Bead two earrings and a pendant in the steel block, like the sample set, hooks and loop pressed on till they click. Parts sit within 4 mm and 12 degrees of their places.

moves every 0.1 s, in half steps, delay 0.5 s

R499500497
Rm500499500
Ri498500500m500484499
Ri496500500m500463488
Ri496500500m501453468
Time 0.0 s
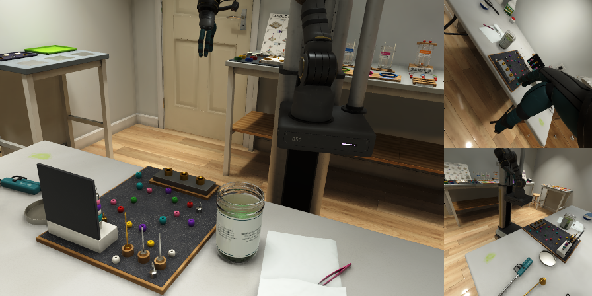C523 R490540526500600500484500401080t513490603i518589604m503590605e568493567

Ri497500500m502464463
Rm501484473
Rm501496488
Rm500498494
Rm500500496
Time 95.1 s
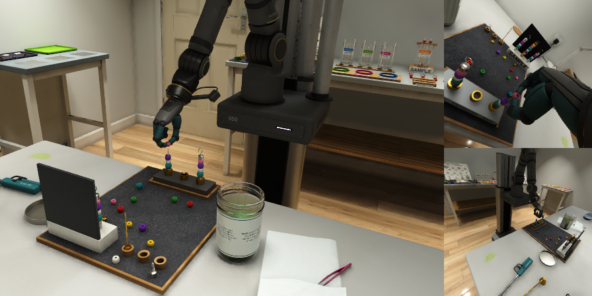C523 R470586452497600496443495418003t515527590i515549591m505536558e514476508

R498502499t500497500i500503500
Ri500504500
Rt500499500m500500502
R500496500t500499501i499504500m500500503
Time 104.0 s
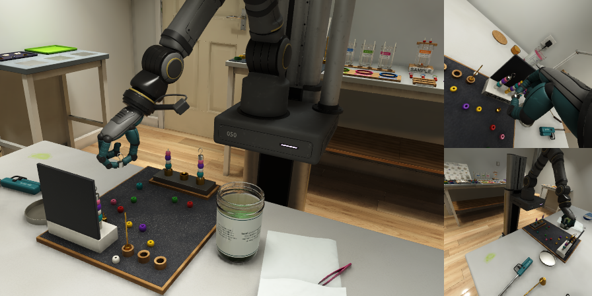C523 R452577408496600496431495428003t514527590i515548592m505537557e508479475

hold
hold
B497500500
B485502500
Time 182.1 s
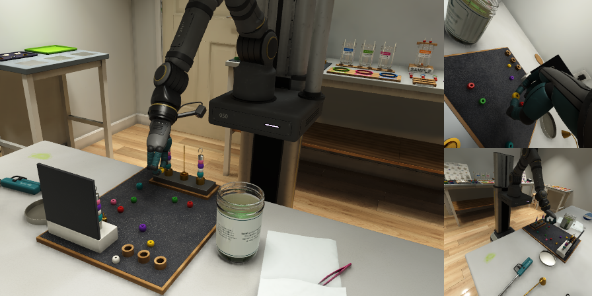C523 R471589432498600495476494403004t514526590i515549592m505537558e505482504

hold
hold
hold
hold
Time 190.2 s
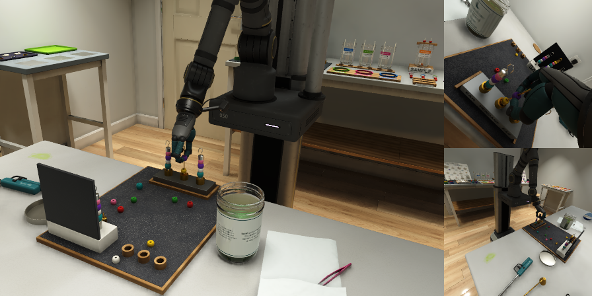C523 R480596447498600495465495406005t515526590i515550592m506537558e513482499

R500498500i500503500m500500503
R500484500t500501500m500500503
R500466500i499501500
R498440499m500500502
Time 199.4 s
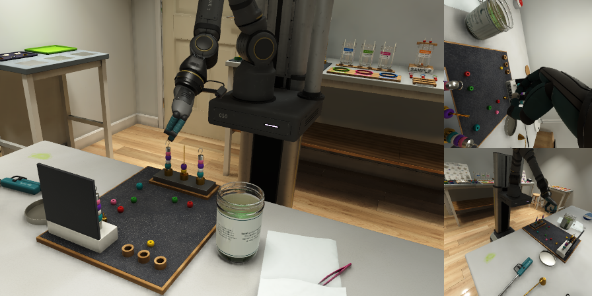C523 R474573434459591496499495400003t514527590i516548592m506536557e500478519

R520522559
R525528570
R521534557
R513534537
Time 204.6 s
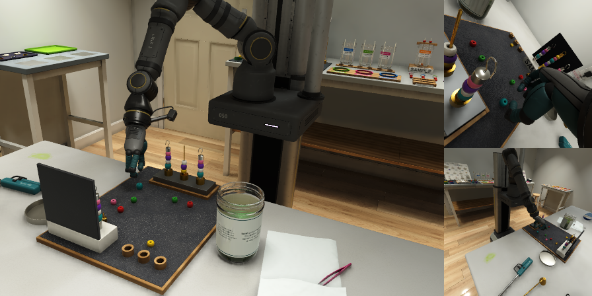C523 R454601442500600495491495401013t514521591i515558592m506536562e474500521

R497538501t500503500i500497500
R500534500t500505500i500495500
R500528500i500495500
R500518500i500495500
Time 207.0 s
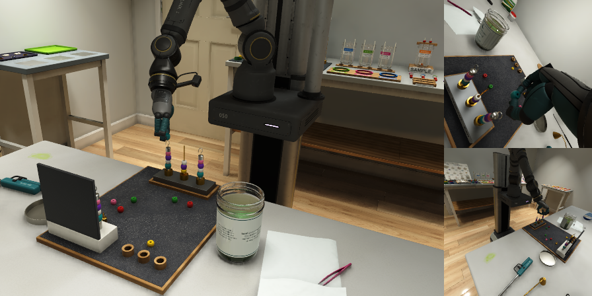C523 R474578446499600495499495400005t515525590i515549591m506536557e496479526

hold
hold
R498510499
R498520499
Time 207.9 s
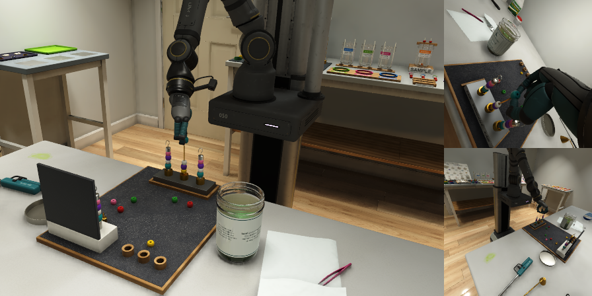C523 R480582447500600495500495400005t515525590i515549591m506536557e491481528

Rt500498500i500502500
Rt500497500i500503500
Rt499497500i499504500
Rt499499500i499504500m500500502
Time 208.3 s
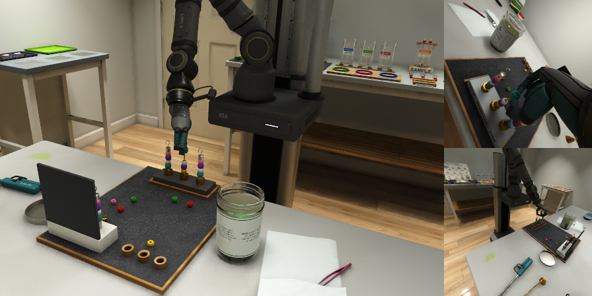C523 R480590447500600495500495400005t515525591i515550592m506536557e480490531

R498498499t500501500m500500504
R498480499t500501500i500502500
R499458497500502500500
R490436492500504500500m499500501e590426468
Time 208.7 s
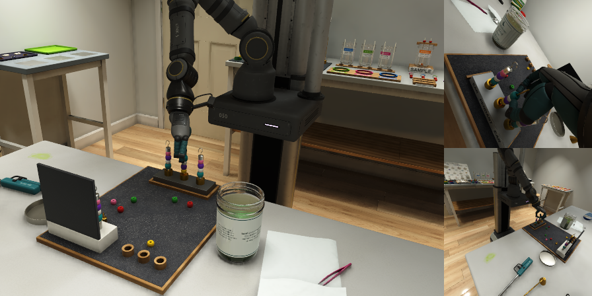C523 R480593447500600495500495400009t515522591i515552592m506536557e478493532

R475426482e600430457
R444452463500506500500m500500501
R420490447500506500500
R401524436500506500500
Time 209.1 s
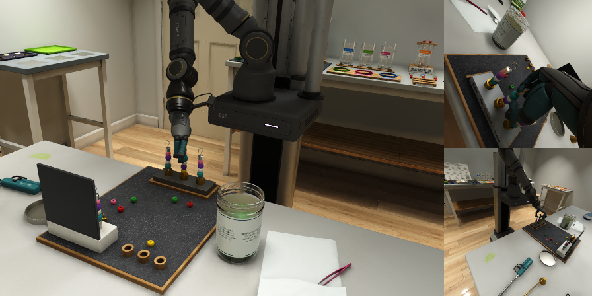C523 R480591447500600495500495400011t514522591i514556592m506536561e481489530

R395536434500506500500
R395540434
R399544435499506502500e457574434
R409558441e456584442
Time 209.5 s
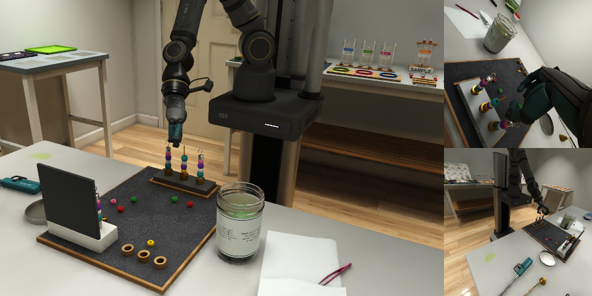C523 R474581443500600495497495400011t514522591i515556592m505536562e493481522

R426570452499506502500e456586453
R451570470
R475560486
R491538496
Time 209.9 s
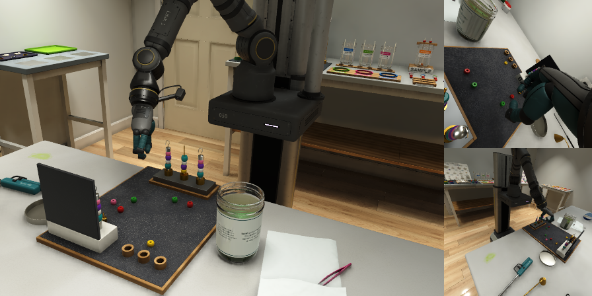C523 R456587431500600495494495400011t514522591i515556592m505536562e485492509

hold
hold
hold
R500500500
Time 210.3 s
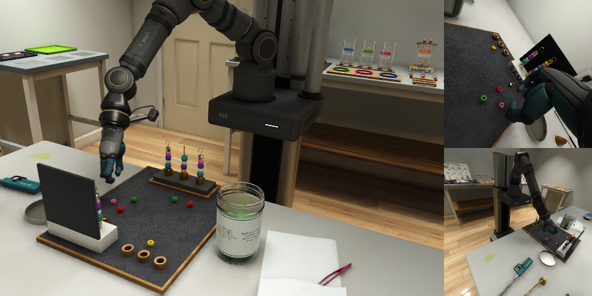C523 R444598424500600495491495401011t514522591i515556592m505536562e479505502

hold
R500508500
R500522500
R500534500
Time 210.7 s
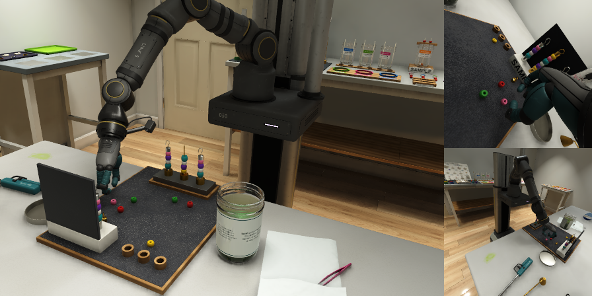C523 R443601423499600495491495401011t514522591i515556592m505536562e478507502

R498538499
R498536499t500505500i500495500
R497532501
R499522502i501495500
R499512502i501496500
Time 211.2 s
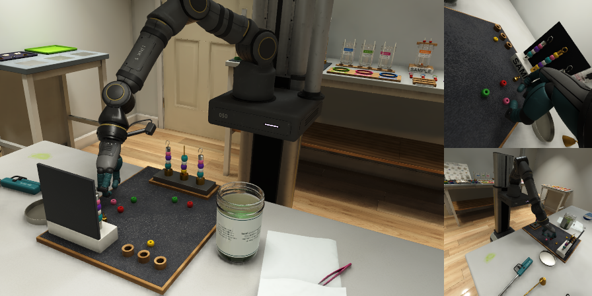C523 R443605423499600495491495401011t514522591i515556592m505536562e477509502

hold
R500502500t500498500i500499500
Rt501499499i500498498m500500499
Ri500498499m500500498
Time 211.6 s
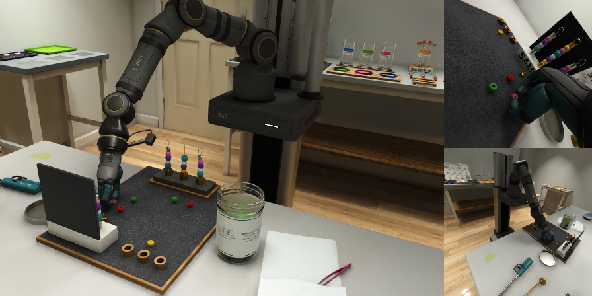C523 R443611424500600495491495401005t514527591i515552592m506536562e475513501

R500490500t500501499i500498499m500500497
R500470500500498500500t500501500
R507444505500496500500m500500498
R522422515i500498500m500500498e524434522
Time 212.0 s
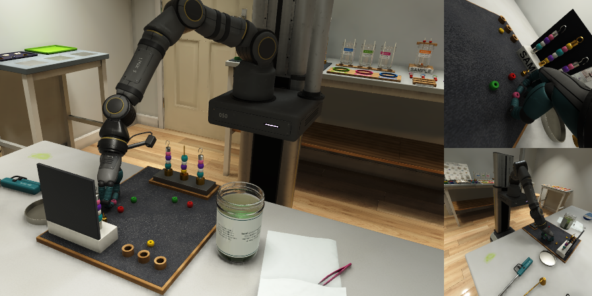C523 R443611423499600495491495401004t514526590i515550591m506536562e475514501

R545412528500496500500t500502500e528418539
R567418543500494500500
R584430554i500498499
R591438559501494498500t500503499
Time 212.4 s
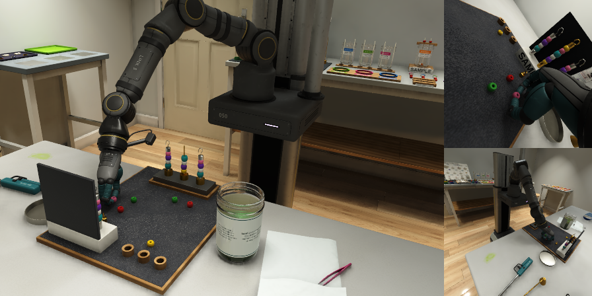C523 R443607424499600495492495400004t514526590i515549591m506536559e477510501

R595440560501494498500i500497499
R595438560501494498500
R593444560501494498500e562436561
R589456558501494498500e562446556
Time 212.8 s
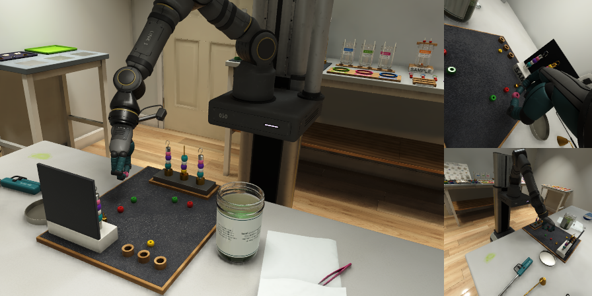C523 R453592430499600494494494400003t514527590i515549592m506536558e482495510

R574480548e538468545
R548510531
R522524515
R507520505
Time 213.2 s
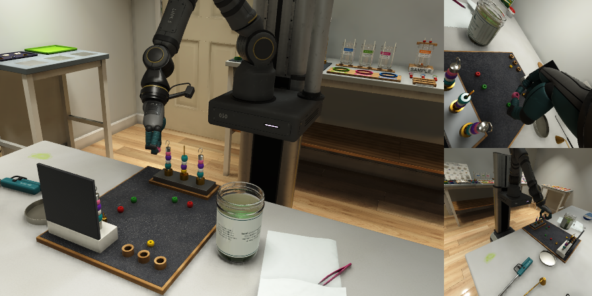C523 R470581440499600494498494400003t514527590i515548592m506536558e492482521

R500508500
hold
hold
R498506499
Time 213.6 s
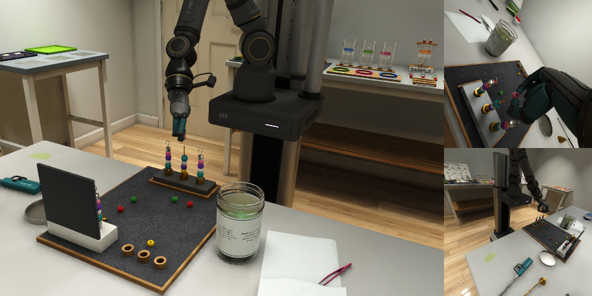C523 R480581447500600495499495400003t514527590i515548592m506536558e494479528

R500514500
R498524499
R500530500t500501500i500498499
R498532499i500499500
R500530500t500499500i500501500
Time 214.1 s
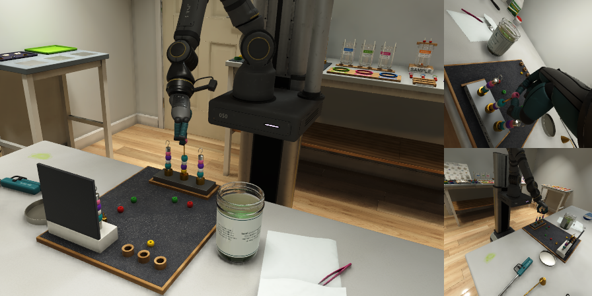C523 R480582447500600495499495400003t514527590i515548592m506536558e492480528

R498520499t500499500
Rt500498500i500502500
Rt500497500i500503500
R500500500t500497500i500503500
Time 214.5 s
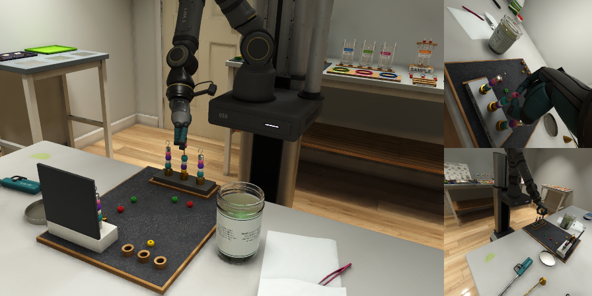C523 R480586447500600495499495400003t514527590i515548592m506536558e485485530

Rt500499500i499504500m500500502
R500496500502498501500m500500503
R500480500502496501500m500500504
R499460497500494500500t500499500i500503499
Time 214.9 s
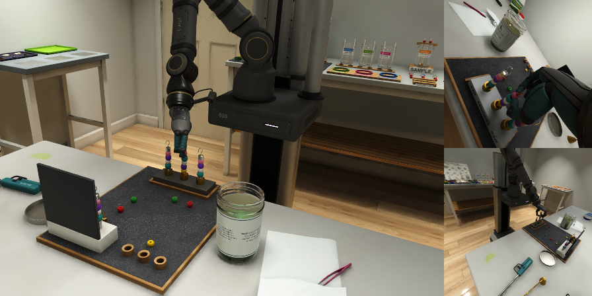C523 R480590447500600495499495400005t514525590i515550592m506536558e481489531

R497442480500490500500
R493438458500484500500
R488466427500482500500e526498439
R484504404500482500500e476536429
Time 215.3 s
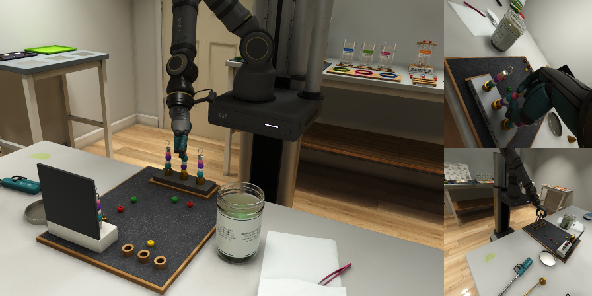C523 R480589447500600495500495400009t514523590i514554592m506536560e484487529

R481536388500484500500
R480546381500484500500
R482548381500484500500
R481548383499484502500
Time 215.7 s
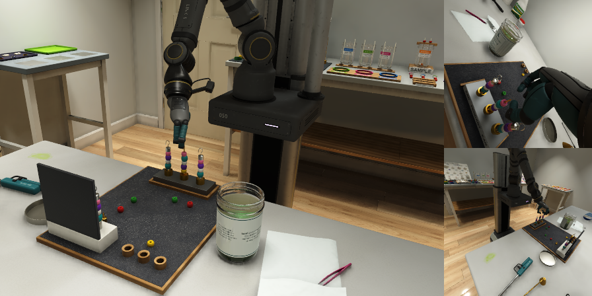C523 R479580443500600495507495400011t514522590i514557591m506536562e496480521

R479548382497484501500
R479548382497484501500
R478546384498484499500e516626408
R482544392497486501500e524638417
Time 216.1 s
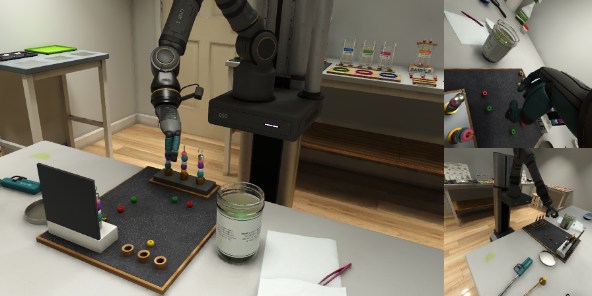C523 R476585423501600496518495402011t514522590i514557591m506536562e490491504

R488542420497488501500e526626439
R494538450e517598466
R498526478e504558484
hold
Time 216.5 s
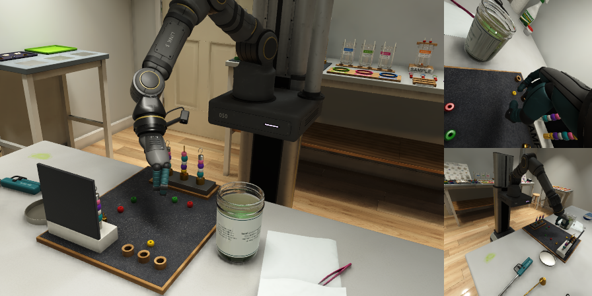C523 R472593403502600496527496404011t514522590i514557591m506536562e490510487

hold
hold
hold
hold
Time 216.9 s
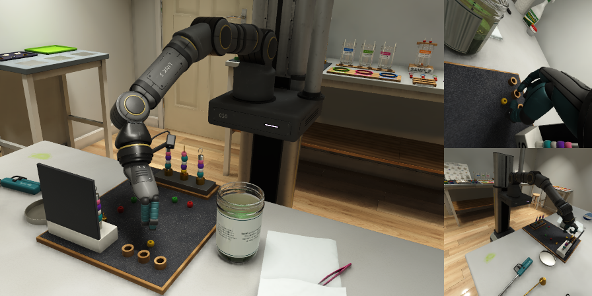C523 R470600389502600496534496406011t514522590i514557591m506536562e494528479

R497514501
R497528501
R499538502
R500538500t501503500i500498500
R500534500t500505500i500496500
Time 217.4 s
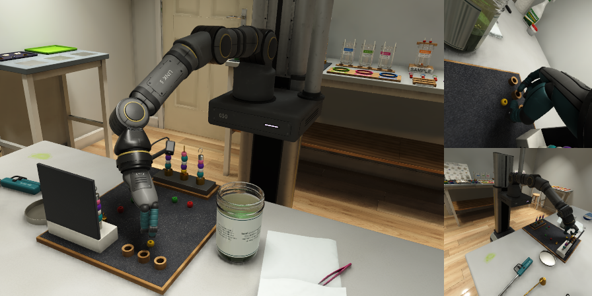C523 R471601389502600495534495406011t514522590i514557591m506536562e493529479

R500528500t500504500i500496500
R499516502t500503500i500496500
Ri500496500
hold
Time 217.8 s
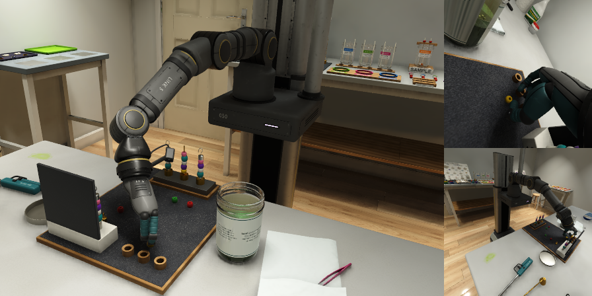C523 R470607389502600495534495406011t514523590i514557591m506536562e493534479

R500502500t500498500i500500501
Rt500499499i500499499m500500499
R499498502m500500498
R500486506500502500500t500501500i500498499m500500497
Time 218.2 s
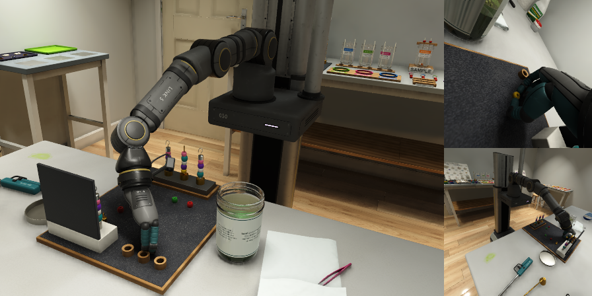C523 R470611389502600495534495406004t514527590i515552591m506536562e493537479

R500470517500506500500
R505456543500510500500m500500498
R509452570500512500500t501502500
R516448592500514500500m500500499
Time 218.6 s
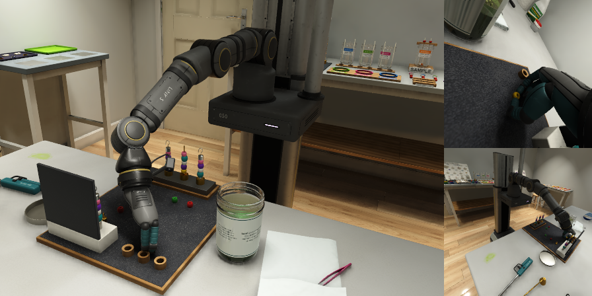C523 R470611389502600495534495406004t514526589i515551591m506536561e493537479

R520448604503516499500i500498500e488370570
R520448609503516499500
R518448608503516499500t500502499
R518448608501516498500
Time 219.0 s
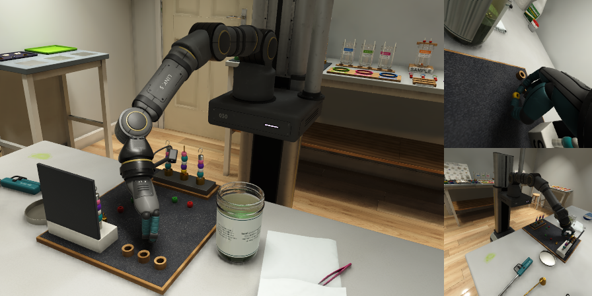C523 R471605395501600494529494404004t514527590i515550591m506536558e492521482

R518448608501518498500
R518448608501518498500i500498499
R517448605503518499500e532430590
R517450601503516499500e543436583
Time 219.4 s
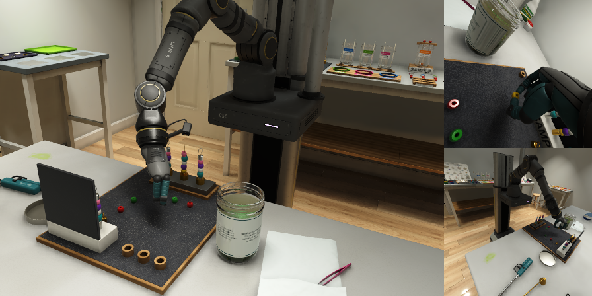C523 R474596413501600495519495402003t515527590i515550591m506536558e490499495

R514456596503514499500
R512476573501512498500
R508498550501508498500
hold
